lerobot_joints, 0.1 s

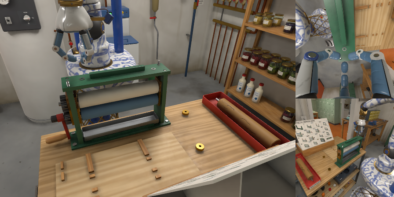R joints 29 3 15 110 -1 66 25, 418 -91 295, 1 -1 -100, 79 -61 1, 22, tips 0 -20 132, 16 9 132, -16 9 131. Torso joints 584. Base. Camera 987 -125 519, -77 34 -54, 39 92 2
{"j1.pos": 28.9, "j2.pos": 3.0, "j3.pos": 15.4, "j4.pos": 110.0, "j5.pos": -1.1, "j6.pos": 66.3, "j7.pos": 24.8, "grip.pos": 15, "thumb_x.pos": 0.0, "thumb_y.pos": -20.4, "thumb_z.pos": 132.0, "index_x.pos": 15.5, "index_y.pos": 9.2, "index_z.pos": 131.8, "middle_x.pos": -15.6, "middle_y.pos": 8.6, "middle_z.pos": 131.4, "t1.pos": 584.0, "forward.pos": 0.0, "left.pos": 0.0, "turn_left.pos": 0.0}

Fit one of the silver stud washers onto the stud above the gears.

{"j1.pos": 29.1, "j2.pos": 3.9, "j3.pos": 14.8, "j4.pos": 109.9, "j5.pos": -1.4, "j6.pos": 66.2, "j7.pos": 28.7, "grip.pos": 17, "thumb_x.pos": 0.0, "thumb_y.pos": -19.6, "thumb_z.pos": 132.0, "index_x.pos": 17.4, "index_y.pos": 10.0, "index_z.pos": 132.5, "middle_x.pos": -17.2, "middle_y.pos": 10.4, "middle_z.pos": 132.3, "t1.pos": 584.0, "forward.pos": 0.0, "left.pos": -0.2, "turn_left.pos": 0.0}
